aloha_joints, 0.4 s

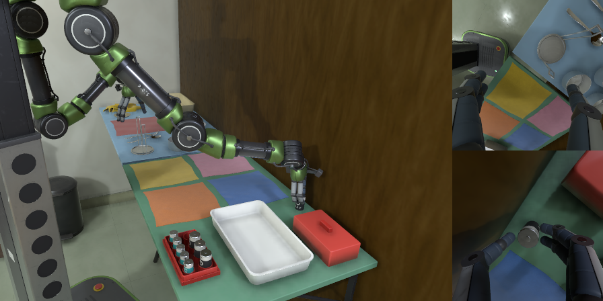R joints 41 34 47 46 -54 101, 630 -596 857, 20 -9 -98, -94 -29 -16, 40, tips 0 -29 145, 12 28 146, -12 28 146. L joints -6 -2 132 -10 -90 -168, 462 202 1026, 0 0 -100, 98 17 0, 126, tips 0 75 145, 12 -74 147, -12 -74 147. Torso joints 698. Base. Camera -408 -1111 1523, 70 60 -40, 66 -75 3
[-0.096, -0.043, 2.295, -0.172, -1.571, -2.933, 1.00, 0.000, 0.075, 0.145, 0.012, -0.074, 0.147, -0.012, -0.074, 0.147, 0.708, 0.600, 0.826, 0.802, -0.946, 1.763, 0.32, 0.000, -0.029, 0.145, 0.012, 0.028, 0.146, -0.012, 0.028, 0.146, 0.698, 0.000, 0.000, 0.000]

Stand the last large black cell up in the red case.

[-0.096, -0.043, 2.295, -0.172, -1.571, -2.933, 1.00, 0.000, 0.075, 0.145, 0.012, -0.074, 0.147, -0.012, -0.074, 0.147, 0.709, 0.598, 0.828, 0.802, -0.946, 1.762, 0.22, 0.000, -0.024, 0.145, 0.012, 0.020, 0.147, -0.012, 0.020, 0.146, 0.698, 0.000, 0.000, 0.000]
